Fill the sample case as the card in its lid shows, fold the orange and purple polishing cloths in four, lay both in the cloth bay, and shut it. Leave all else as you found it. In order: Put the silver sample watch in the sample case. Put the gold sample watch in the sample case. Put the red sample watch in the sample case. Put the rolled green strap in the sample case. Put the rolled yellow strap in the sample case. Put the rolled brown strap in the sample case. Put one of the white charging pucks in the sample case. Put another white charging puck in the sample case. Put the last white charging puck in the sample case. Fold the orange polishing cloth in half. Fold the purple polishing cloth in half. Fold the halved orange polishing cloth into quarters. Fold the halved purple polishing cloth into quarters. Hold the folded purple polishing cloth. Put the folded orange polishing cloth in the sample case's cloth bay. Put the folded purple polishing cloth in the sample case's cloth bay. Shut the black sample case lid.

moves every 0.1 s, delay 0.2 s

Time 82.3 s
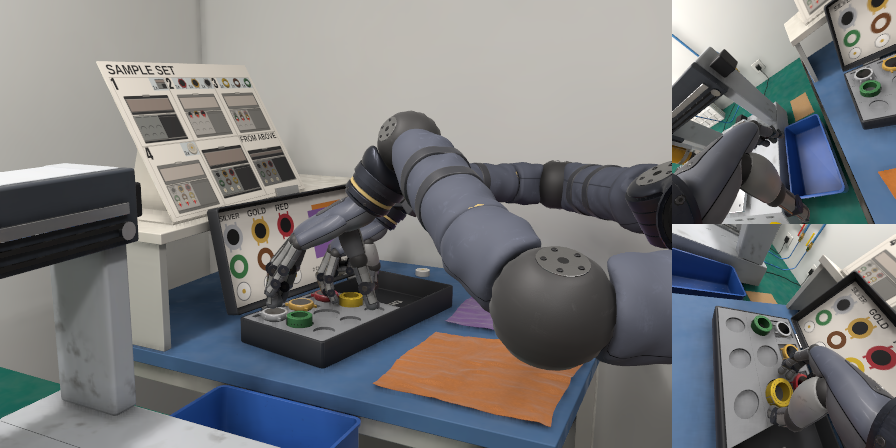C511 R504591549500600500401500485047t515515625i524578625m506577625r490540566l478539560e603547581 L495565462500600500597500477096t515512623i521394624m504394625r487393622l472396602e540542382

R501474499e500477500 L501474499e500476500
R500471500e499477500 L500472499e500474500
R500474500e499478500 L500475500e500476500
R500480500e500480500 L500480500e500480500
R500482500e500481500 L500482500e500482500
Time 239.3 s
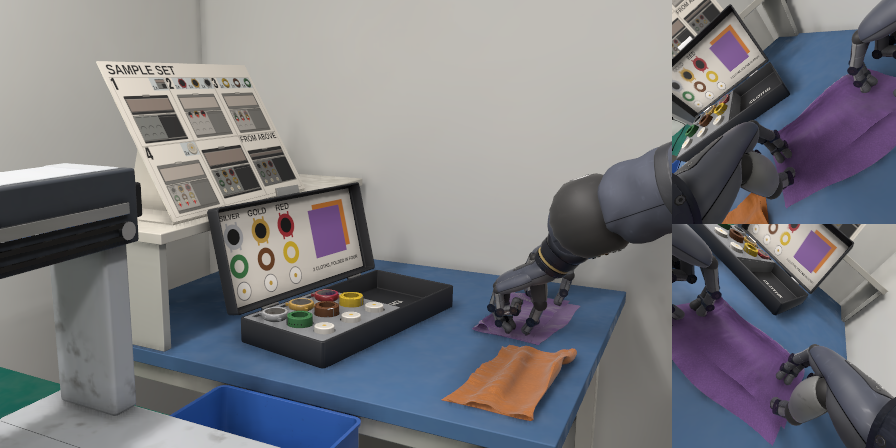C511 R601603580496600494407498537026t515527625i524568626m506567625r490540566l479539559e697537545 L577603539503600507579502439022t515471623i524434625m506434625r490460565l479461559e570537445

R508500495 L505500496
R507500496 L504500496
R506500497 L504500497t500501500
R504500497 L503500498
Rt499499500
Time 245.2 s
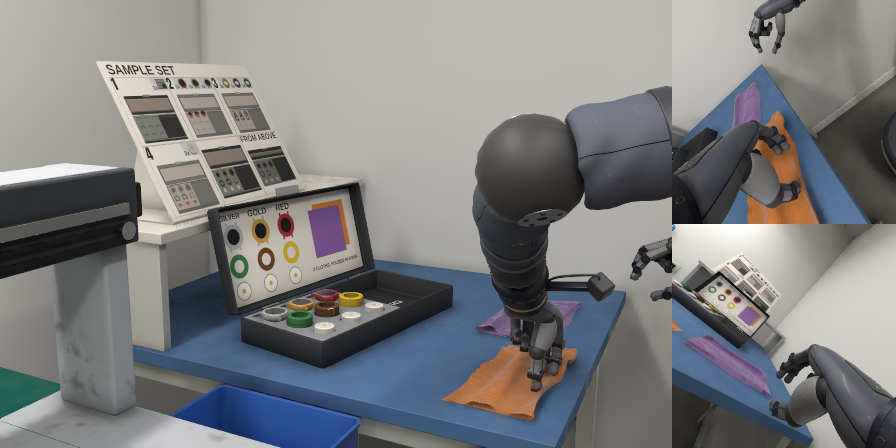C511 R634587548447571547442429540031t515524625i524569626m506570625r490540566l479539559e752553506 L572603490501600502449502414046t515483624i524423625m506423625r490460566l479461559e540518401

Lt500496500i500505500m500505500
Lt500496500i500504500m500505500
Li500505500m500505500
Lt500496500i500505500m500505500
Lt500496500i500505500m500505500
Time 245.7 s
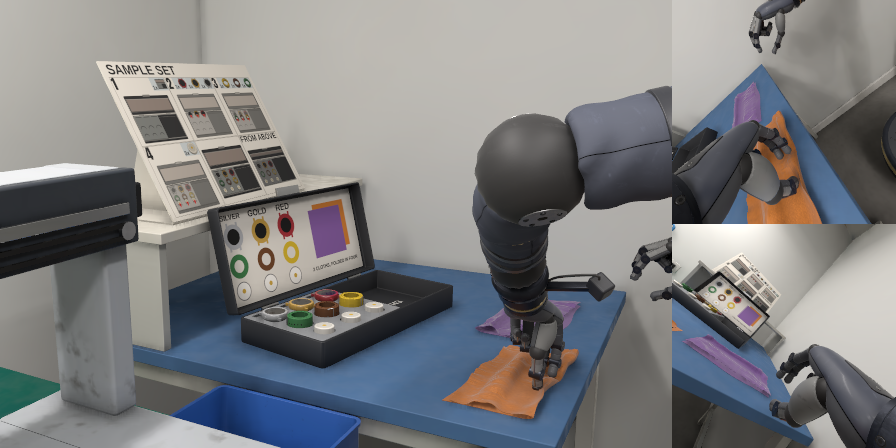C511 R634587548447571547442429540031t515524625i524569626m506570625r490540566l479539559e752553506 L572603490501600502449502414031t515477624i524431625m506431625r490460566l479461559e540518401

Lt500496500i500505500m500505500
Lt500496500i500505500m500505500
Lt500496500i500505500m500505500
Lt500495500i500505500m500505500
Lt500495500i500505500m500505500
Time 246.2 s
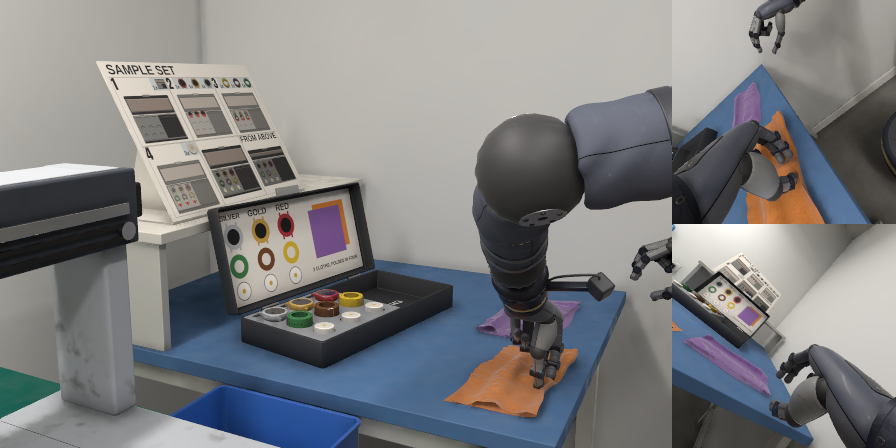C511 R634587548447571547442429540031t515524625i524569626m506570625r490540566l479539559e752553506 L572603490501600502449502414017t515471624i524439625m506439625r490460566l479461559e540518401

Lt500495500i500505500m500505500
Lt500495500i500505500m500505500
Lt500495500i500506500m500505500
Lt500495500i500506500m500505500
Lt500495500i500506499m500506500
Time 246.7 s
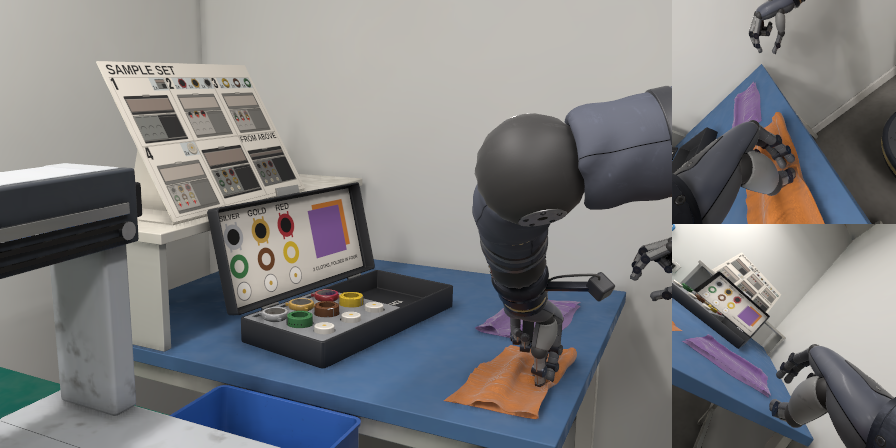C511 R634587548447571547442429540031t515524625i524569626m506570625r490540566l479539559e752553506 L572603490501600502449502414002t515464625i524447626m506447626r490460566l479461559e540518401

Lt500494500i499505499
Lt500492499m500504499
Lt500492498i499504499m499505498
Lt501485495i498507498m499508496r500499498l500500498
Lt502479492i496510496m498511494r500500497
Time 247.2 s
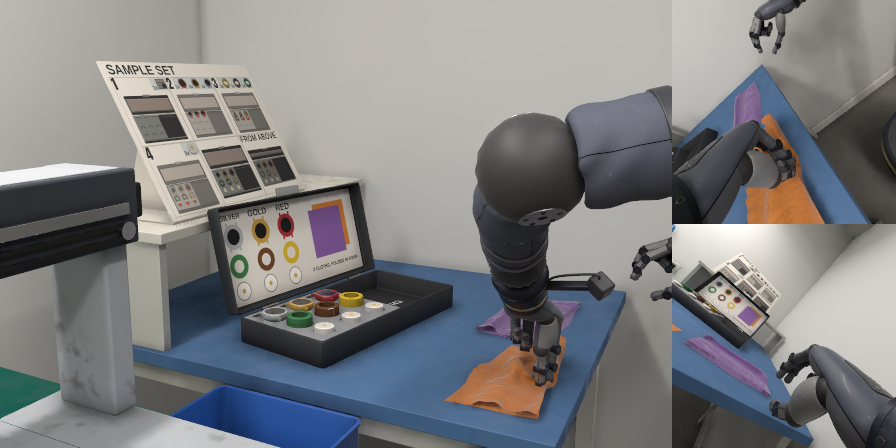C511 R634587548447571547442429540031t515524625i524569626m506570625r490540566l479539559e752553506 L572603490501600502449502414000t515462626i524451625m507450627r490460566l479461559e540518401

Lt502478492i496510496m498511494l501500497
Lm499511494r500500497
Lt502479492r500500497l501499498
Lr500500497l500500498
Lr500500497l500500498
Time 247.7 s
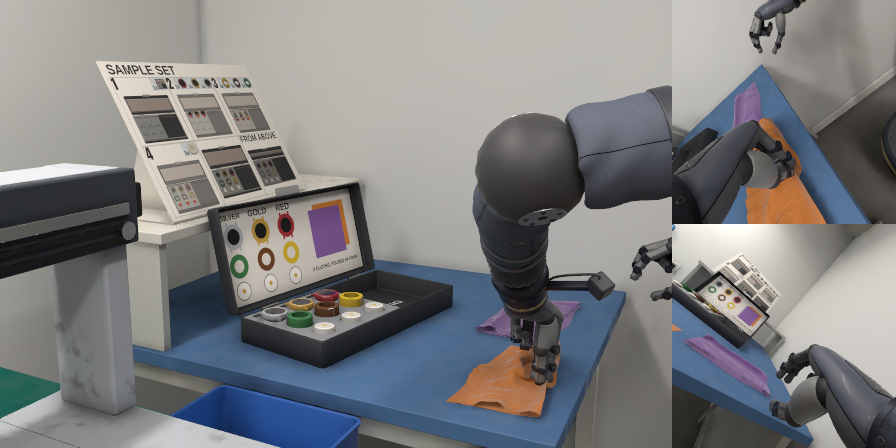C511 R634587548447571547442429540031t515524625i524569626m506570625r490540566l479539559e752553506 L572603490501600502449502414000t515461625i524452625m507452626r491460561l479460556e540518401

Ll500500498
Lr499499497l500499498
Ll500499498
hold
Lr500499499l500499499
Lr500498499
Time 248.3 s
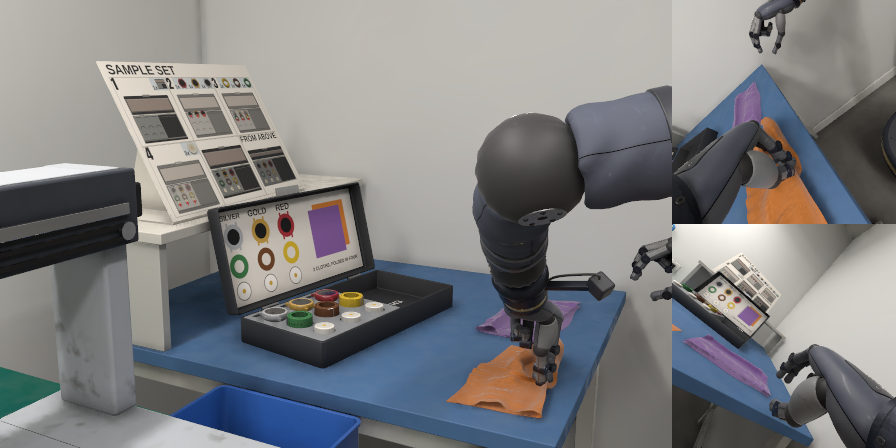C511 R634587548447571547442429540031t515524625i524569626m506570625r490540566l479539559e752553506 L572603490501600502449502414000t515461625i524452625m508452626r490459557l478459552e540518401

L500498499
L500496499
L500492500e498490501
L500488501e498489501
L500486501e498490499
L500486500e498491497
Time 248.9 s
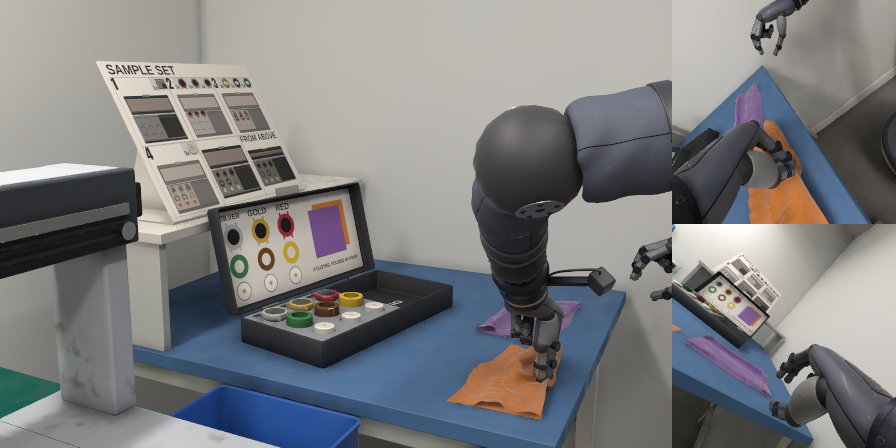C511 R634587548447571547442429540031t515524625i524569626m506570625r490540566l479539559e752553506 L572600490501600502449502414000t515461625i524452625m508452626r490458556l478458551e539515401

L501486500499500500500e499494499
L500487500e499494498
L500491500
L500495500
L500497500
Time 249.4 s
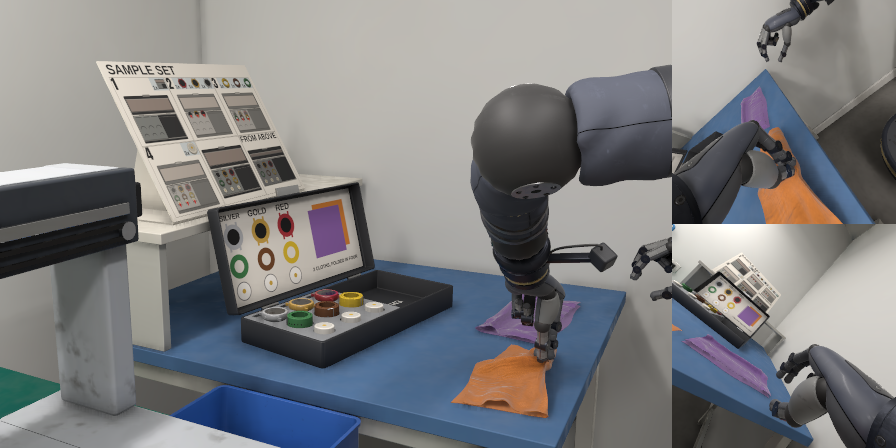C511 R634587548447571547442429540031t515524625i524569626m506570625r490540566l479539559e752553506 L572593489501600501449502414000t515461625i524452625m508452626r490458556l478458551e539512400

hold
hold
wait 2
L500504500
L500508500
L500511500
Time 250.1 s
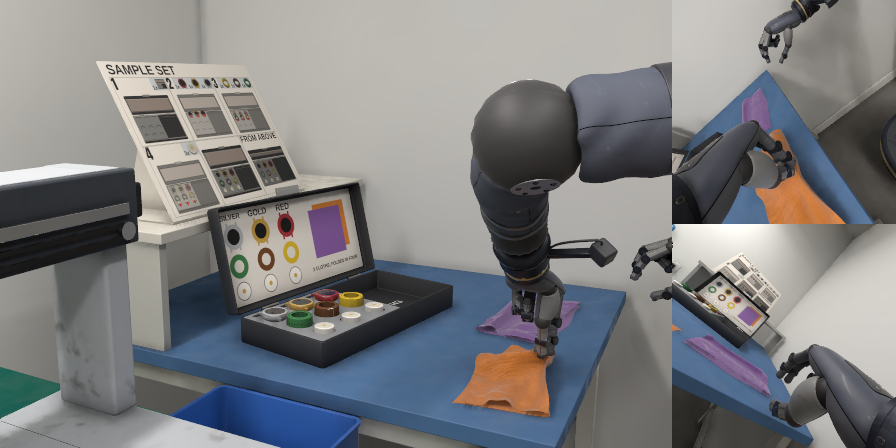C511 R634587548447571547442429540031t515524625i524569626m506570625r490540566l479539559e752553506 L572593490501600501449502414000t515461625i524452625m508452626r490458556l478458551e539512400

L500511500t502480492m497509495
L500509500t501488495i499502499m498501497r500500502l500501501
L500505500t500505499i502487502m501487500r500501504l501503503
L501503500t501519501i501479501m501479501r500502508l501502507
Lt500519501i500482501m501485501
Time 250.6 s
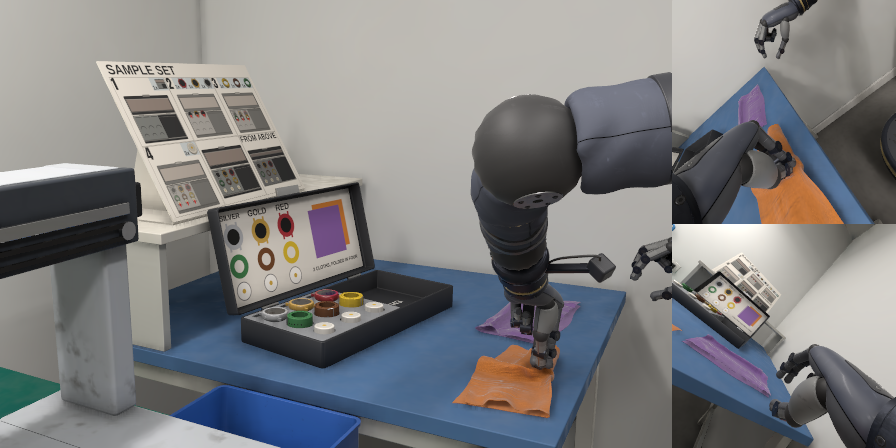C511 R634587548447571547442429540031t515524625i524569626m506570625r490540566l479539559e752553506 L572598490501600501449502414000t515458623i524450626m505450624r490458558l478460553e539515401

L500499500i499487499m500489500r500501505l500500504
Lr500500502
L500497499l500500501
L500497499t500501500i500498500m500498500r500500501
L500495500t500503500i500497500m500497500
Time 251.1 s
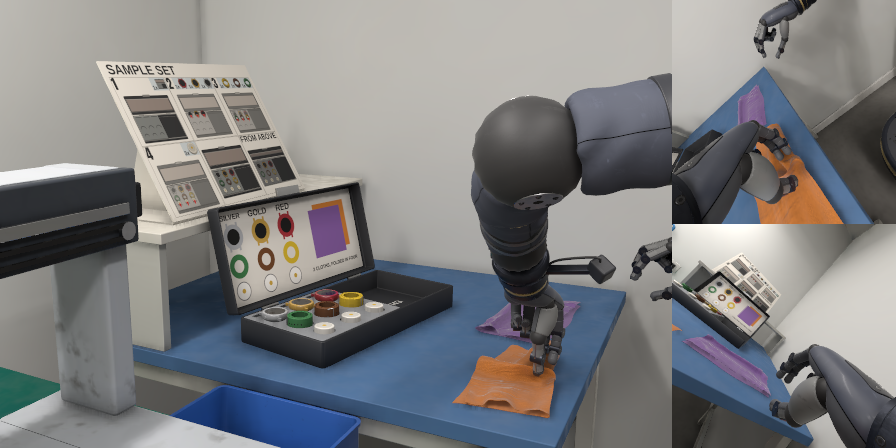C511 R634587548447571547442429540031t515524625i524569626m506570625r490540566l479539559e752553506 L572598490501600501449502414031t515476624i523430625m506431625r490460565l479461559e539514401

L500494500
hold
L500498500
hold
hold
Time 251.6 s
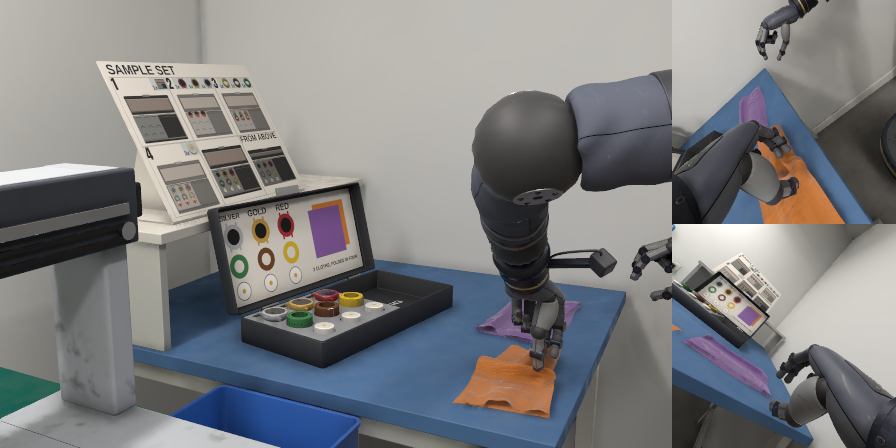C511 R634587548447571547442429540031t515524625i524569626m506570625r490540566l479539559e752553506 L572596489501600501449502414037t515479624i524427625m506428625r490460566l478461559e539513400

L496493503t500503500i500497500m500497500
L491487506t500504500i500496500m500496500
L486487508t500505500i500495500m500495500
L483492509
L480496511t500503500i500497500m500497500
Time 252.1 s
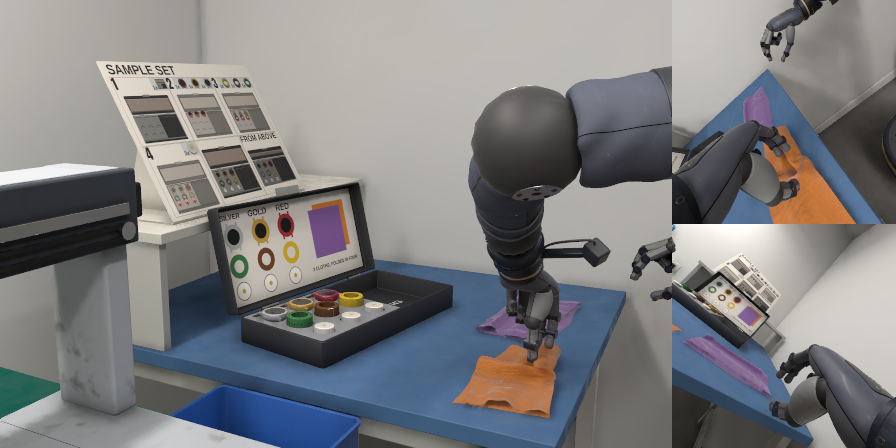C511 R634587548447571547442429540031t515524625i524569626m506570625r490540566l479539559e752553506 L569592492501600501449502414044t515483624i524423625m506424625r490460566l478461559e539512400

L478499513t500503500i500497500m500497500e502504508
L477500513e502503510
L477500513t500502500i500498500m500498500
L479500512
L482499510
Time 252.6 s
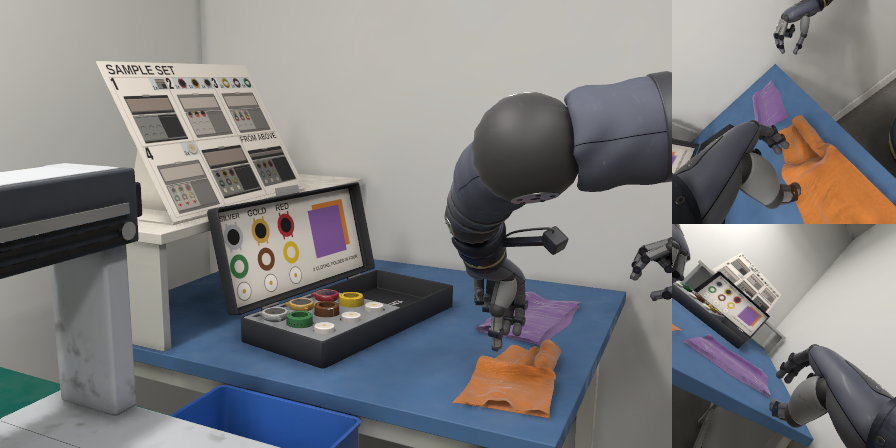C511 R634587548447571547442429540031t515524625i524569626m506570625r490540566l479539559e752553506 L557591498501600501449502414052t515487624i524419625m506419625r490460566l478461559e540515405

L489500506
L496500502
hold
hold
hold
R495498497498499499500i500501500 L501499497500496500500
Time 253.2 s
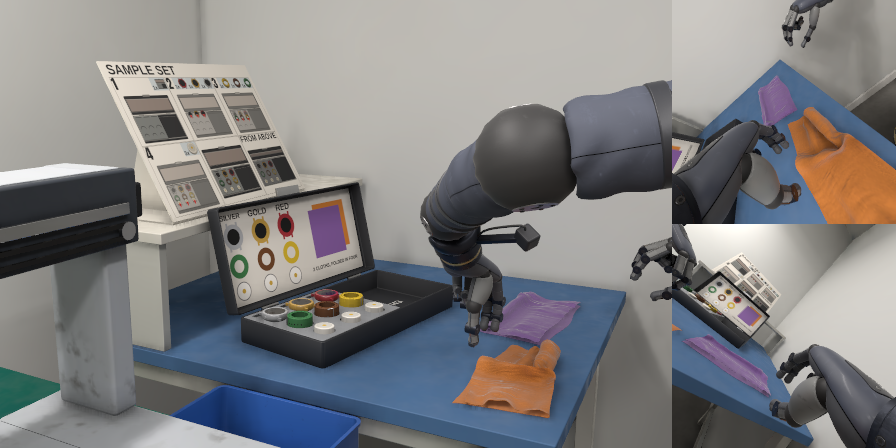C511 R634587548447571547442429540031t515524625i524569626m506570625r490540566l479539559e752553506 L552591501501600501449502414054t514487624i524419625m506419625r490460566l478461559e541516407

R489497494497498498500 L501498495500492500500t501500500i500501500m500501500
R485495492496498497500 L502497492501489499500
R484495492495497496500t500499500i500501500m500501500 L502497492501488499500t500499500
R483495491494497496500 L502498491500486499500i500501500m500501500e496483491
R482496490494496496500t500499500m500501500 L503498490500486499500t500499500
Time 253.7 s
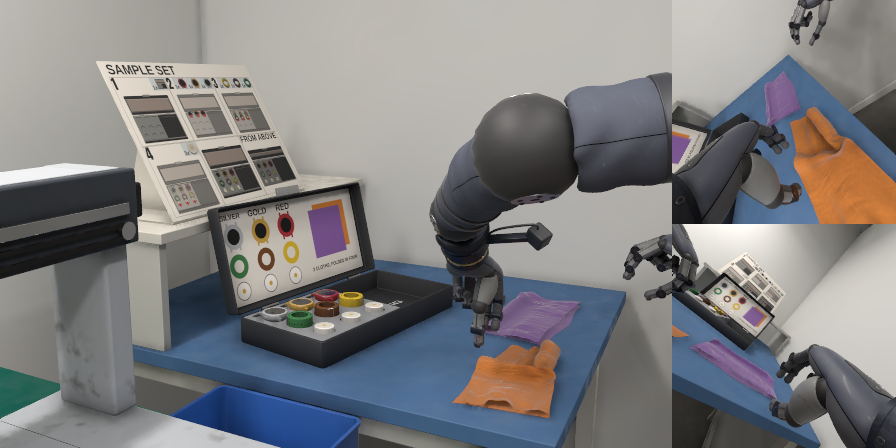C511 R629585545449575541438434542032t515523625i524570626m506570625r490540566l479539559e748552512 L553590498502600502462503407053t515487624i524419625m506420625r490460566l478461559e539513402

R481496489494496495500t500499500 L504497489500485498500t500494499i500503500m500503499r500500499
R480495489494496495500t500499500i500501500m500501500 L504498489500484498500t500498500i500502500m500502500r499500500
R478496488493496495500t500499500 L504498488500483498500t500495500i500503500m500503500r500500499
R478497487492495495500t500499500i500501500m500501500 L505499488500483498500t500501500i500500501m500500501r500500501
R478497486492495495500t500499500 L505499488500482498500t500501500i500501500m500501500
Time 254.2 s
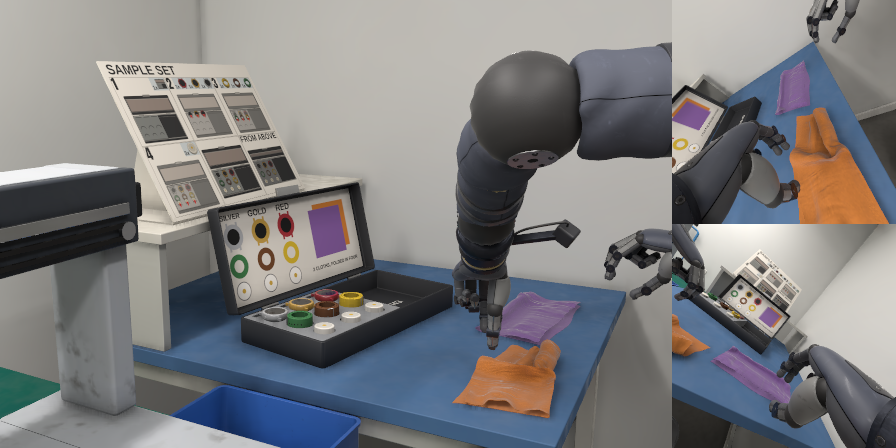C511 R618584539453584529430445545035t515522625i524572626m506572625r490540566l479539559e739552522 L555589493504600503490503401046t515483624i524422625m506423625r490460566l478461559e538505398

R478498486493495495500t500498500i500501500m500501500 L505500487500482498500t500501500
R477498486492496495500m500501500 L504499487500481498500
R477499486492496494500t500498500i500502500m500502500e471501513 L504500487500481498500
R477500485492496494500e470501512 L505500488500481499500t500495500i500502500m500502500r500500499
R477501485491497494500t500498500i500502500m500502500 L505501488500481500500t500498500
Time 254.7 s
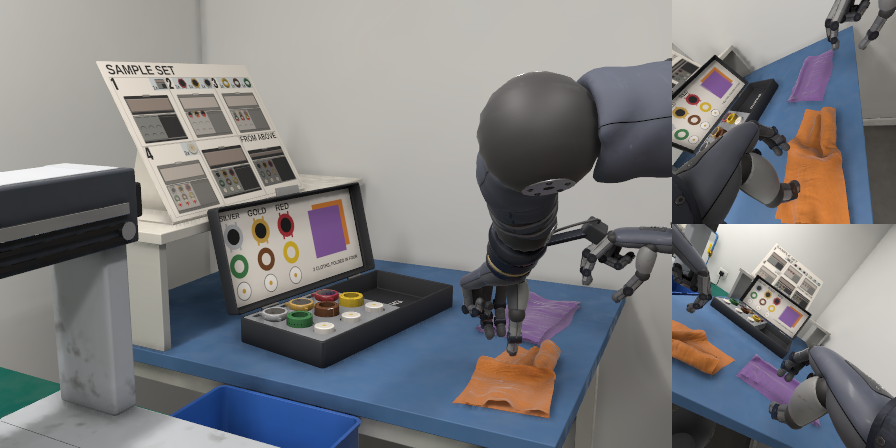C511 R606583531460591512421459546038t515520624i524573626m506573625r490540566l479539559e725553529 L557588486506600505523503403045t515483624i523423625m506423625r490460567l478461559e538511388

R478502485491497494500 L505501487500481500500t500495500i500502500m500503500e502510493
R478502485491497495500i500501500m500501500 L506502487500482499500t500500501m500501500
R479503484491497495500 L507503487500483499500t500496500i500502500m500502500
R480505485492498495500t500499500i500501500m500501500 L506504488500483500500t500501500i500499500m501500500
R480506486492498495500 L506504488500483500500i500501500m501500500
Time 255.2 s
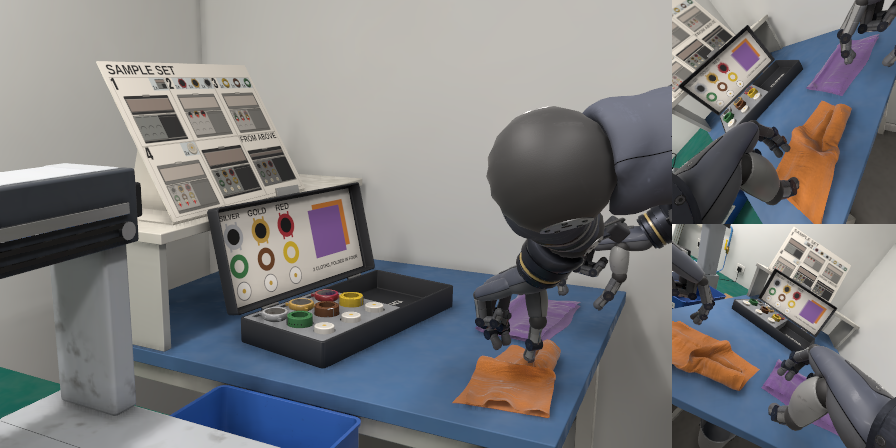C511 R595585522469595495415475546042t515518624i524575626m506575626r490540566l479539559e709555532 L560589479505600507554503416038t515479625i523426625m506426625r490460566l478461559e539518384

R481506486492497495500t500498500i500502500m500502500 L506504489500483499500t500501500m500501500
R482506486493497495500 L506504489500485499500m499500500
R484506487493498496500 L506505489500486500500i500499500
R485506488493498496500 L506505490500486500500i500501500m500501500e502508506
R486506489494498496500t501499500i500501500m500501500 L505505491500487500500i500499500m501500500e501506506
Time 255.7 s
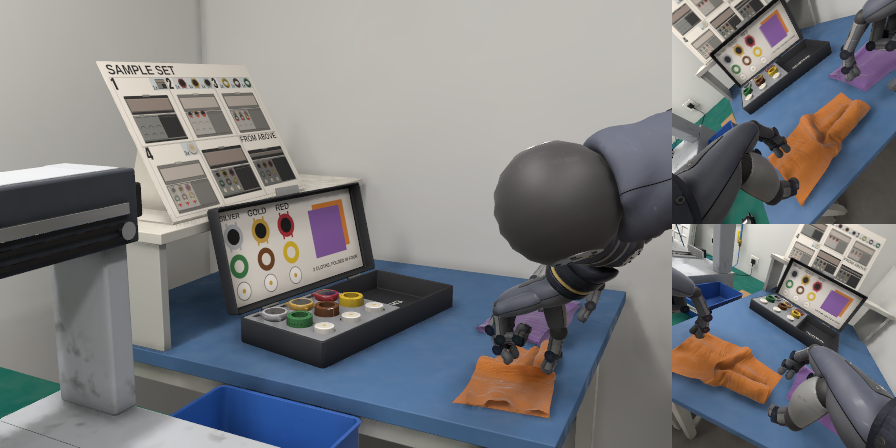C511 R585588514479596480411489545046t514517624i524577626m507578626r490540566l479539559e696557531 L563591473503600509576503435038t515479624i523427625m506427625r490460566l478461559e541524384

R487506490495499497500 L505504493500489500500t500495499i500502500m500502499
R489506491496499497500t500499500 L504504493499491500500t500499500m500501500
R494503494497499498500 L502502496499495500500t500496499m500502500
L501501498500498500500t500502500m500500501
hold
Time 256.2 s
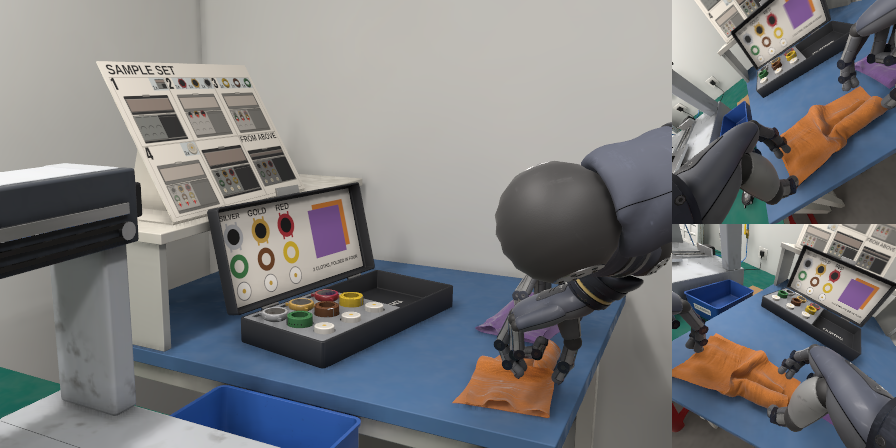C511 R579591509485595471410499543047t515516624i524578626m507578626r490540566l479539559e687558529 L565593469502600509587503450034t515477624i523428625m506429625r490460566l478461559e542527387

Lm500499500
hold
hold
R502505501 L500505500
R504510501 L500510500
R504513501 L501513500
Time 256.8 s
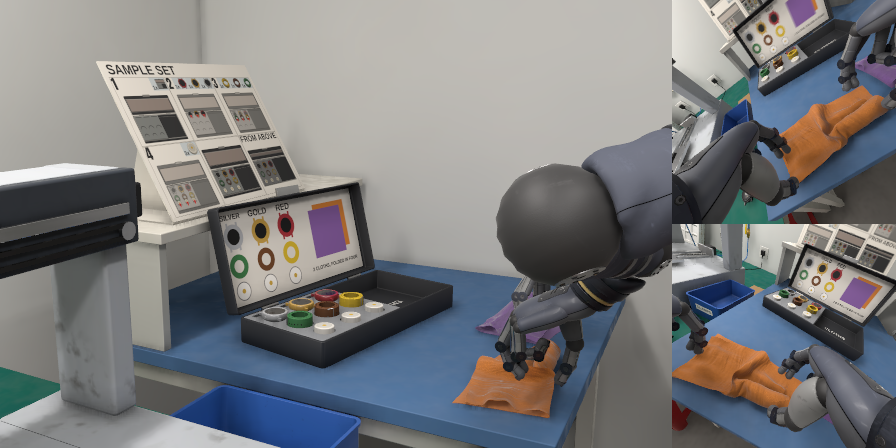C511 R579591509485594471410499543048t515516624i524578626m507578626r490540566l479539559e688558529 L565594469502600509587503451035t515479624i523428625m506428625r490460566l478461559e542528387

R502514500 L501513500
R500514500 L500513500
R500512499 L499512500
R500509500 L500510500
R500507500 L501507500
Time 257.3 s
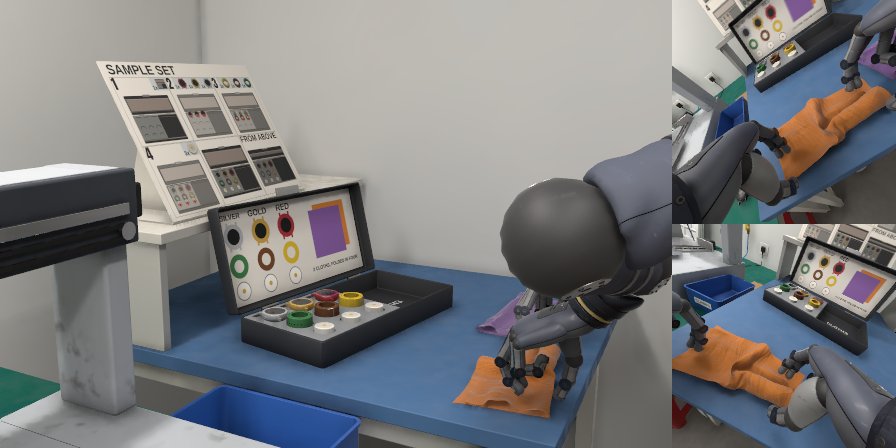C511 R581598509485594471410499543048t515516624i524578626m507578626r490540566l479539559e690560527 L565600469502600509587503451036t515479624i523428625m506428625r490460566l478461559e543531387

R500505500 L500505500
R500503500 L500503500
R500501500
Rt500505500i500495500m500495500 Lt500496500i500503500m500504500
Ri500494500m500494500 L499500500i500504500m500505500
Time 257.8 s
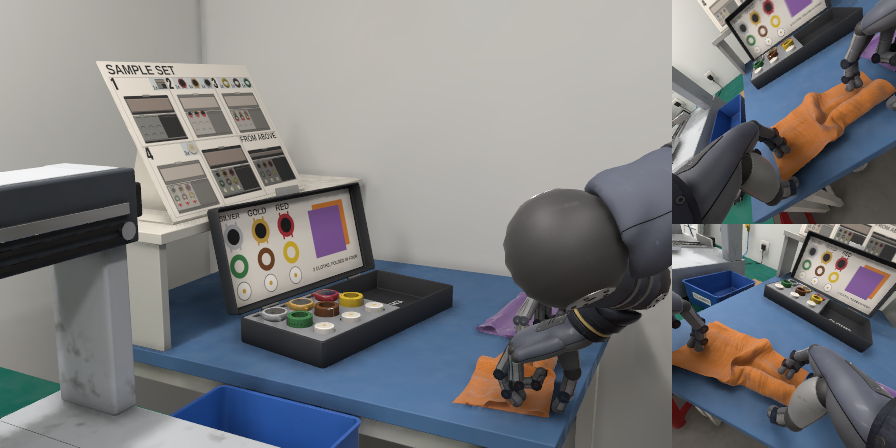C511 R581601509485594471410499543048t515516624i524578626m507578626r490540566l479539559e690561527 L565603469502600509587503451036t515479624i523428625m506428625r490460566l478461559e544532388

Rt500505500i500494500m500494500 L499500501t500496500i500504500m500505500
Rt500505500i500494500m500494500 L498500501t500497500i500504500m500505500
Rt500504500i500493500m500494500 L498500501t500497500i500504500m500505500
Rt500504500i500493500m500494500 L498500501t500497500i500504500m500505500
Rt500505500i500493500m500494500 L498500501t500497500i500504500m500505500
